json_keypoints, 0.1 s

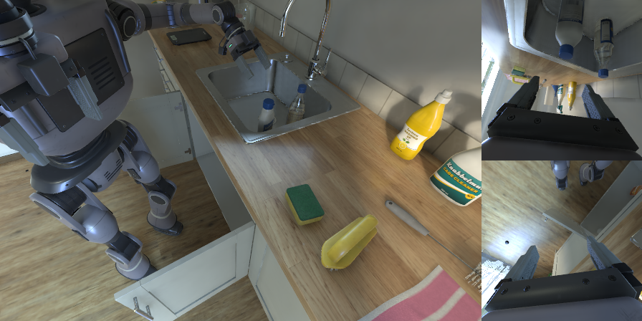R 320 -190 1209, 0 -1 -100, 0 100 -1, 94. L 462 383 1057, 70 -30 -64, 40 92 1, 84. Camera 644 -352 1445, -20 63 -75, 94 33 2
{"right": {"points": [319.7, -188.5, 1329.0, 319.6, -246.6, 1209.6, 319.5, -132.6, 1208.5]}, "left": {"points": [377.2, 419.0, 1134.1, 482.4, 431.0, 1057.4, 441.2, 335.6, 1056.3]}}

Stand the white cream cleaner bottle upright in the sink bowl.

{"done": true}
